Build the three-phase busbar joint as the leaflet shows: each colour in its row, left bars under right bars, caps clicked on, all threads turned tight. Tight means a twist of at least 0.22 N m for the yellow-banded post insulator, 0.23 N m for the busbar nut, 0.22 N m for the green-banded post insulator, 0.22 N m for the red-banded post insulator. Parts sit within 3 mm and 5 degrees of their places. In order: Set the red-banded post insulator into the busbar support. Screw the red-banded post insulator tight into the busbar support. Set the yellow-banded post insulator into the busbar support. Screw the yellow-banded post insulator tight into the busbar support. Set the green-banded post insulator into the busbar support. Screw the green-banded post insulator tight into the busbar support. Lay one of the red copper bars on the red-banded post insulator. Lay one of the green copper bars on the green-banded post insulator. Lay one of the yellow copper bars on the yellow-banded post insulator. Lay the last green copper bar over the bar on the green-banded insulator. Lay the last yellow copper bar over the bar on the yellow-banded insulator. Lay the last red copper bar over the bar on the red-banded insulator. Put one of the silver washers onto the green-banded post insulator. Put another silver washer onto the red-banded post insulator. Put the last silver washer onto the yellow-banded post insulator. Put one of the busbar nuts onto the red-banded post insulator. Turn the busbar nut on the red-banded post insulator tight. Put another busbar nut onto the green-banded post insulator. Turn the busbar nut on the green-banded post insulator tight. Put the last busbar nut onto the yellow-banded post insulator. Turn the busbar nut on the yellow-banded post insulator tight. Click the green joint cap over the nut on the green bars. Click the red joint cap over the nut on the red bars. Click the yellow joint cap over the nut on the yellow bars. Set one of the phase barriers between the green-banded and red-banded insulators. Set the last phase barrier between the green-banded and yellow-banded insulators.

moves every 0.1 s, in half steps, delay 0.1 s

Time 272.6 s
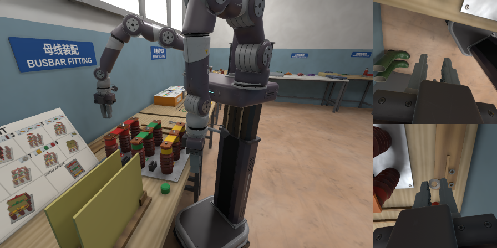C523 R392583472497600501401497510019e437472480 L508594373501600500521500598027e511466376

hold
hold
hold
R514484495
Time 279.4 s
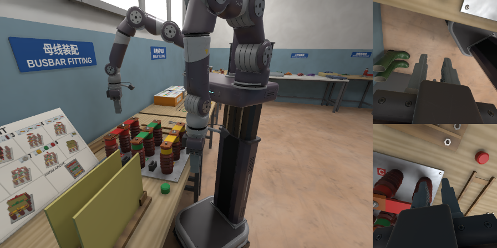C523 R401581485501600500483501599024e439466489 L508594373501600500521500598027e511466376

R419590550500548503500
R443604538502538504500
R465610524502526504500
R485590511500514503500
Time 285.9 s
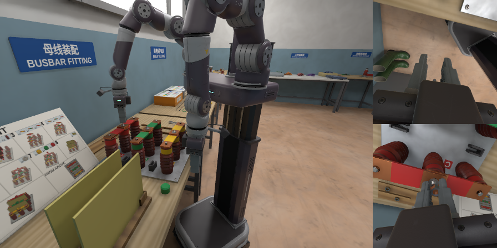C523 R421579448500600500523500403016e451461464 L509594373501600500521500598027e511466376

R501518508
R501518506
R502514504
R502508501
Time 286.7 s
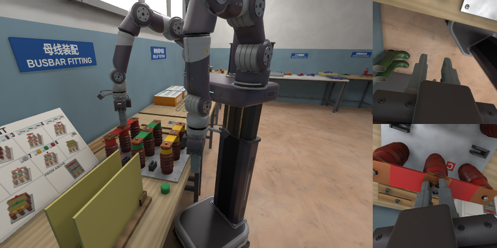C523 R421583449500600501523501403016e449464463 L509594373501600500521500598027e511467376

R501500496500600500500
R501500496499618502500
R498500496499618502500
R498500496500620500500
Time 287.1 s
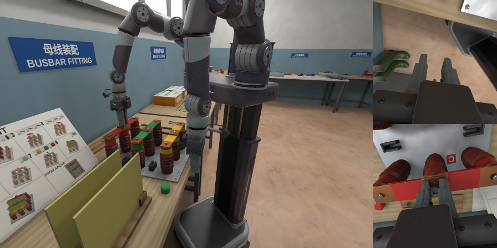C523 R421583448500600501466501406016e450464463 L509594373501600500521500598027e511467376

R497500498500618500500
R496500499499618502500
R496500499502618501500
R494500501502618501500
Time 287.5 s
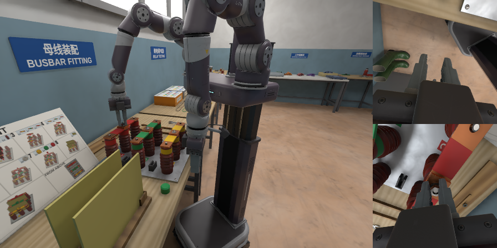C523 R420583447500600501406500467016e449465463 L509594373501600500521500598027e511466376

R496500502499618502500
R495500504499618502500
R496500505502618501500
R498500506500620503500
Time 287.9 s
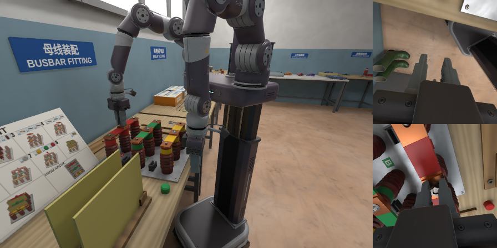C523 R419583447500600501409500542016e449466463 L508594373501600500521500598027e511466376

R498500506499618502500
R500500507500618500500
R500500507502620501500
R503500507502618501500
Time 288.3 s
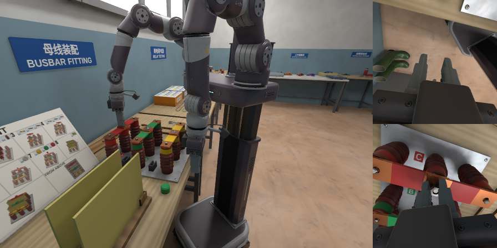C523 R418583448501600501476499597016e449466464 L508594373501600500521500598027e511466376

R503500507499618502500
R505500506499618502500
R505500506502618501500
R506498505502618501500
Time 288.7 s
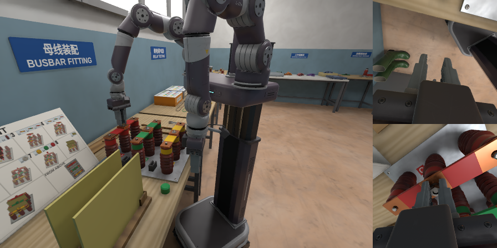C523 R419583450500600501568499573016e449465465 L509594373501600500521500598027e511467376

R508498503500618500500
R506498502500618500500
R507498500502618501500
R507498500502618501500
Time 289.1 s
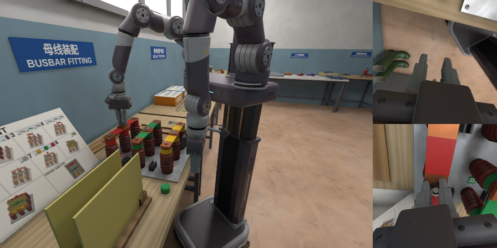C523 R420583450501600501600500494016e449465465 L509594373501600500521500598027e511466376

R506498499500612500500
R503498500500570500500
R502498501502524501500
hold
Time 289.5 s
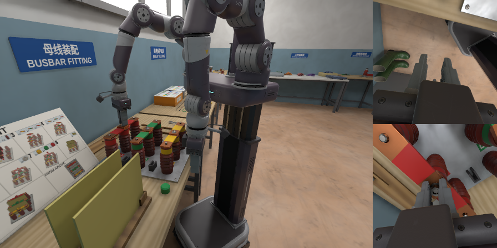C523 R421584450501600501570500428016e450465464 L509594373501600500521500598027e511466376

hold
R502498501500502500510
R502498501500502500509
hold
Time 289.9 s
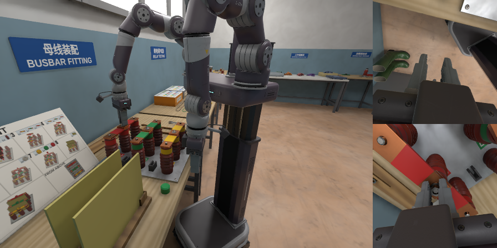C523 R421584450500600501569501427016e450465464 L509594373501600500521500598027e511466376

hold
hold
hold
R500498503500492500500
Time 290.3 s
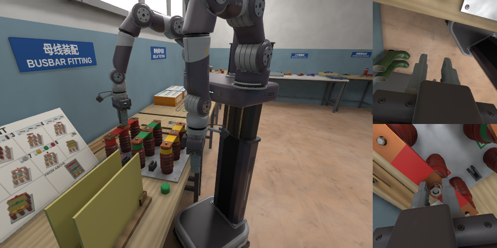C523 R421583450500600501568501427025e450465464 L508594373501600500521500598027e511466376

R499498502500450500500
R498498503500408500500
R497500500500388500500
R497500500500382500500
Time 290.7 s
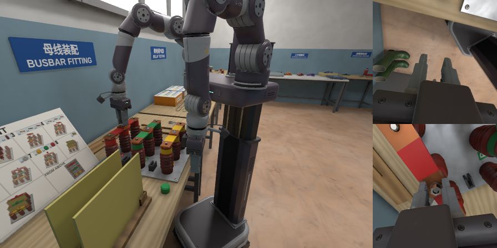C523 R420583450500600501584500446025e450465464 L509594373501600500521500598027e511466376

R498498499500382500500
R498498499500384500500
R501498498500384500500
R501498498501384498500
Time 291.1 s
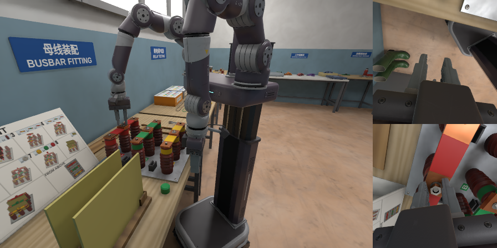C523 R419584449500600501592500539025e450465464 L508594373501600500521500598027e511466376

R501498498501384498500
R503498500498384499500
R503498500498384499500
R504498501500382500500
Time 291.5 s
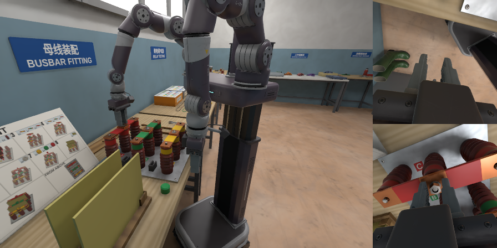C523 R420584449500600501530499596025e450465464 L508594373501600500521500598027e511466376

R504498501500382500500
R502498501500384500500
R502498501500384500500
R502498501500384500500
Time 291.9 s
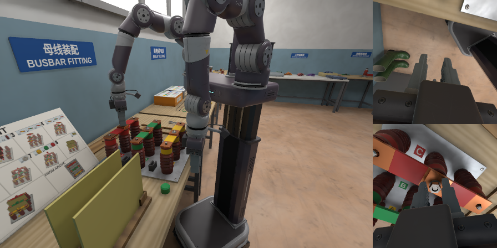C523 R420583449500600501455499589025e450465464 L509594373501600500521500598027e511466376

R502498501500384500500
R502500501500384500500
R502500501500382500500
R502498501502382501500
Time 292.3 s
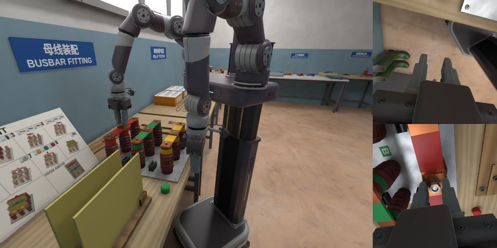C523 R420583449500600501401500512025e450465464 L509594373501600500521500598027e511466376

R502498501502384501500
R502498501500384500500
R502498501500384500500
R502498501500392500484
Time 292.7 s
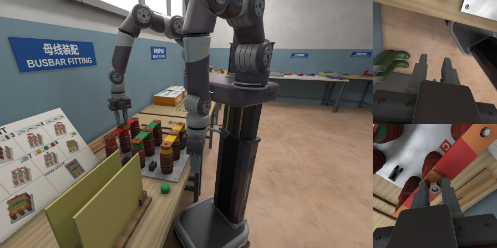C523 R420584449500600501427501432025e450466464 L509594373501600500521500598027e511466376

R502498501500432500500
R502498501500474500500
hold
R502498501500508500500
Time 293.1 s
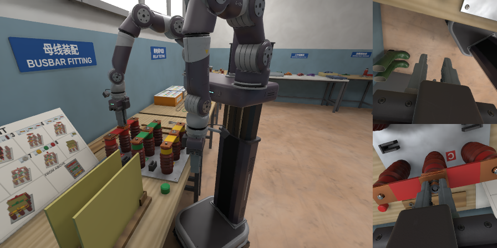C523 R420583449500600501470501404016e450466464 L509594373501600500521500598027e511466376

R502498501500550500500
R502498501500592500500
R502498501500612500500
R502498501500616500500
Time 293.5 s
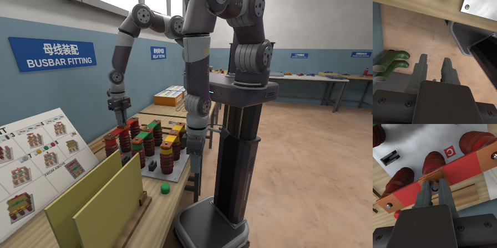C523 R420583449500600501448501414016e450466464 L508594373501600500521500598027e511466376

R502498501499618502500
R502498501499616502500
R502498501500616500500
R502498501500618500500
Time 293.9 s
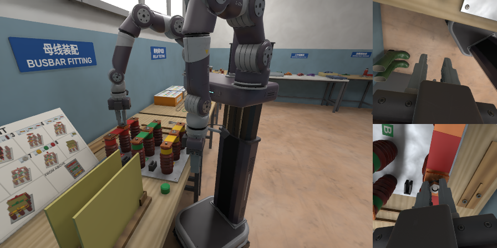C523 R420584449500600501400500494016e450466464 L509594373501600500521500598027e511466376

R502498501500616500500
R502498501500616500500
R502498501500616500500
R502498501502618501500
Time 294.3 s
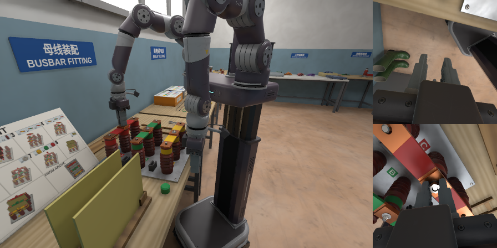C523 R420584449501600501432500573016e450466464 L509594373501600500521500598027e511466376

R502498501502618501500
R502498501499616502500
R502498501499616502500
R500498503502618501500
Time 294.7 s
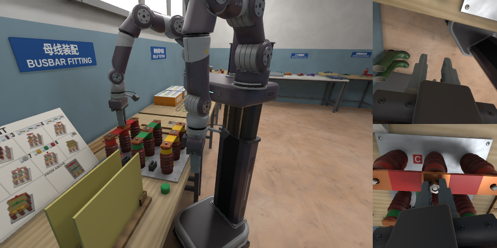C523 R420584449501600501512499599016e450466464 L508594373501600500521500598027e511466376

R500498503502618501500
R500498503500616503500
R500498503500616503500
R500498503500616500500
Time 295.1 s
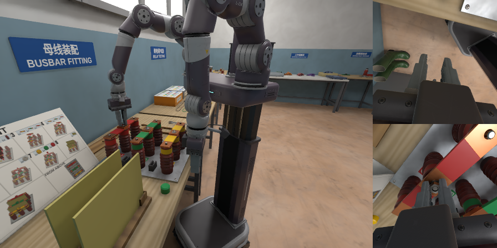C523 R420584449500600501584499554016e450466464 L509594373501600500521500598027e511466376

R502498501500616500500
R502498501502618501500
R502498501502616501500
R502498501502610501500
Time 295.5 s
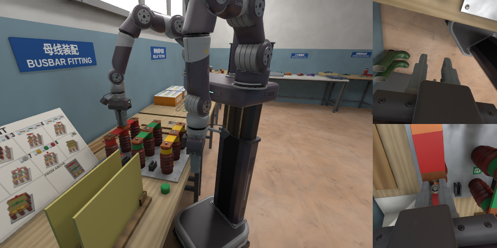C523 R420584449501600501596500471016e450466464 L509594373501600500521500598027e511466376

R502498501502568501500
R502498501500524500500
hold
hold
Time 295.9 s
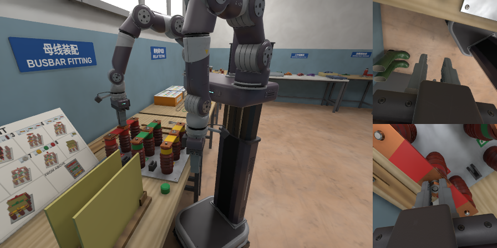C523 R420584449501600501569500427016e450466464 L508594373501600500521500598027e511466376

R502498501502500501510
R502498501500500500509
hold
hold
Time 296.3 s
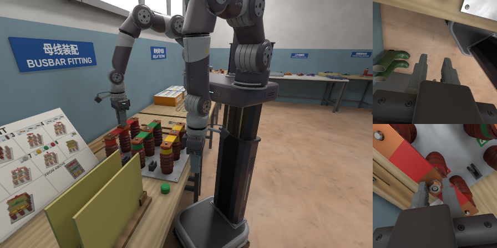C523 R420584448500600501568501427025e450466464 L509594373501600500521500598027e511466376

R503498502500492500500
R503498502500452500500
R502498501500408500500
R502500501500386500500
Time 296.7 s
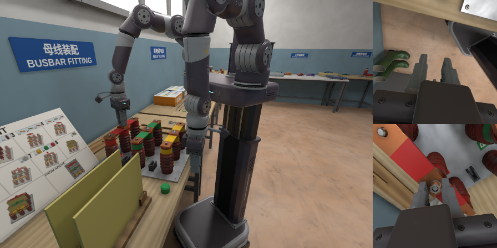C523 R420584449501600501573500431025e450466464 L508594373501600500521500598027e511466376

R502500501500382500500
R502498501500384500500
R502498501500384500500
R502498501500382500500
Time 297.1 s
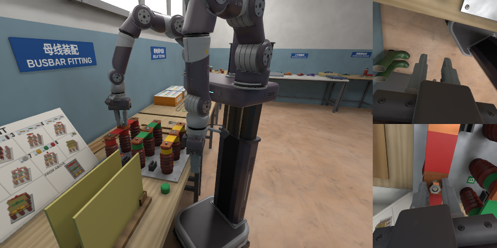C523 R420584449500600501598500518025e451466464 L508594373501600500521500598027e511466376

R502498501500382500500
R502498501500384500500
R502498501501384498500
R500498503501384498500
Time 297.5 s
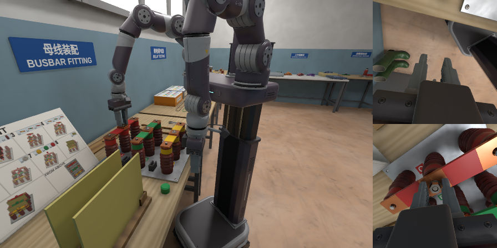C523 R420584449500600501549499587025e451466464 L509594373501600500521500598027e511466376

R502498501498382499500
R502498501498384499500
R502498501500384500500
R502498501500384500500
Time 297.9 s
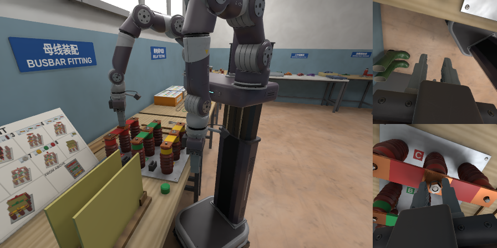C523 R420584449500600501475499597025e450466464 L508594373501600500521500598027e511466376

R502498501500384500500
R502498501500382500500
R502500501502382501500
R502500501502382501500
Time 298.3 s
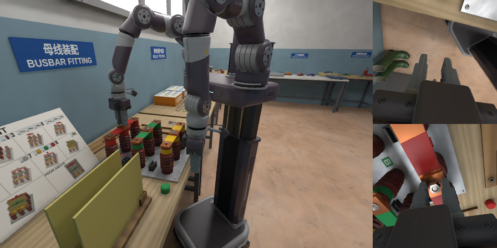C523 R420584449500600501406500534025e450466464 L509594373501600500521500598027e511466376

R502498501500384500500
R502498501500384500500
R502498501500384500500
R502498501500382500500
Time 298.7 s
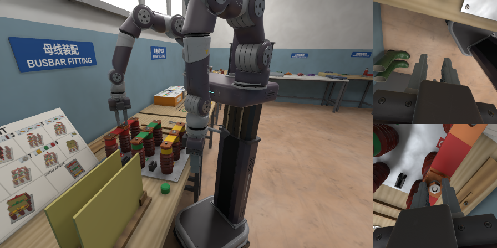C523 R420584449500600501409500459025e451466464 L509594373501600500521500598027e511466376

R502498501500392500484
R502498501500432500500
R502498501500476500500
R502498501500496500500
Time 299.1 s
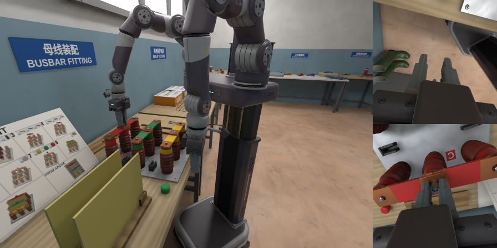C523 R420584449500600501466501406016e451466464 L509594373501600500521500598027e511466376

R502498501500508500500
R502498501500550500500
R502498501500592500500
R502498501500612500500
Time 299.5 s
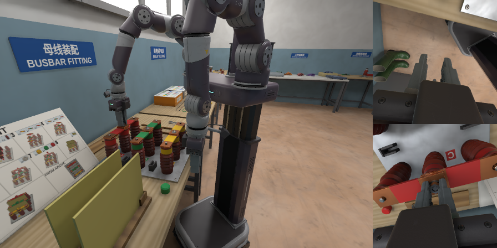C523 R420584449500600501457501410016e451466464 L508594373501600500521500598027e511466376

R502498501500616500500
R502498501500618500500
R502498501502618501500
R502498501502618501500
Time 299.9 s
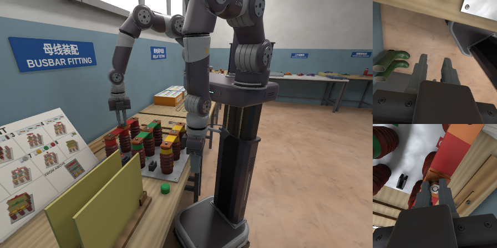C523 R420584449501600501404501473016e451466464 L509594373501600500521500598027e511466376

R502498501499616502500
R502498501499616502500
R502498501500618500500
R502498501499616502500
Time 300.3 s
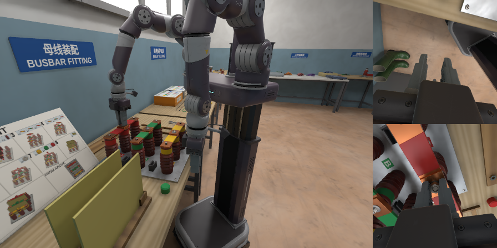C523 R420584449500600501418500557016e451466464 L508594373501600500521500598027e511466376

R502498501499618502500
R502498501500616500500
R502498501500616500500
R502498501502618501500
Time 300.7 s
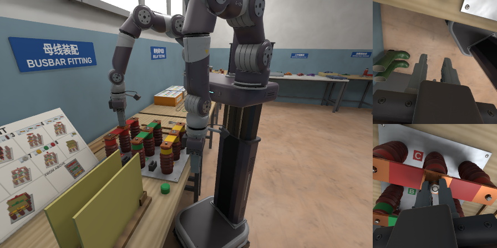C523 R420584449501600501490499599016e451467464 L509594373501600500521500598027e511466376

R502498501502618501500
R500498503499616502500
R500498503499616502500
R500498503502616501500
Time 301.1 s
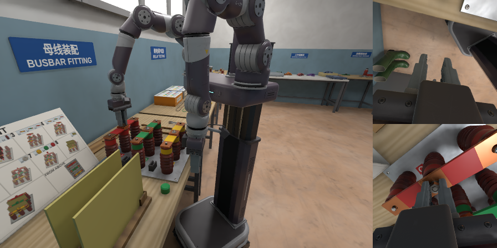C523 R420584449500600501570499571016e451467465 L509594373501600500521500598027e511466376

R502498501502616501500
R502498501499618502500
R502498501499616502500
R502498501502616501500
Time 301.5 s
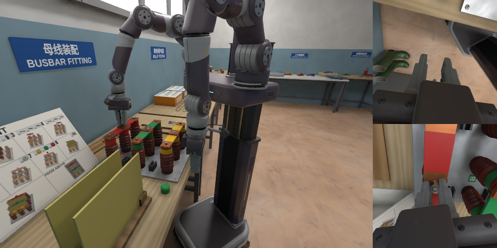C523 R420584449500600501600500492016e451467465 L508594373501600500521500598027e511466376

R502498501502608501500
R502498501500568500500
R502498501500524500500
hold
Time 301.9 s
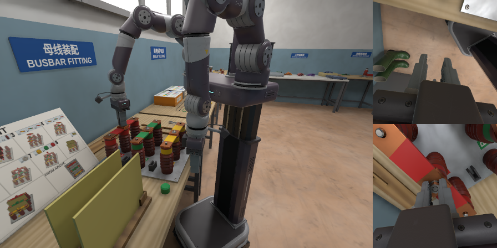C523 R420584449501600501570500428016e451467464 L508594373501600500521500598027e511466376

hold
R502498501500500500510
R502498501500500500509
hold
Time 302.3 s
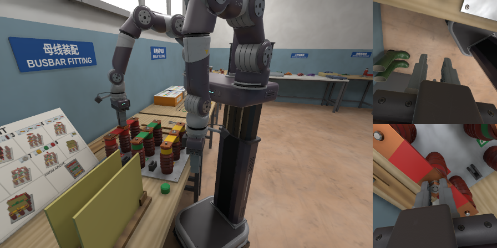C523 R420584449501600501568500427026e451467464 L508594373501600500521500598027e511466376

hold
R502498501500492500500
R502498501500452500500
R502498501500408500500
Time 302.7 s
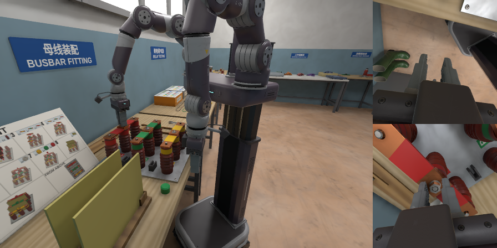C523 R420584449501600501573500432025e451467464 L509594373501600500521500598027e511466376

R502498501500388500500
R502498501500384500500
R502498501500382500500
R503498502500384500500
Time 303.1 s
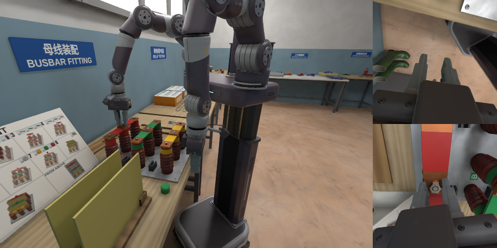C523 R420584448500600502600500508025e451467464 L509594373501600500521500598027e511466376

R503500502500384500500
R502500501498384499500
R502498501500384497500
R500498503500382500500
